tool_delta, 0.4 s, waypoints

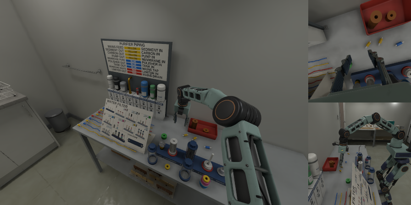R 195 588 634, 7 99 13, 90 0 -44, 64. Base. Camera 741, 0 55 84, 100 0 0

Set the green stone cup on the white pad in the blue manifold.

R446415502500486500500 B500500500
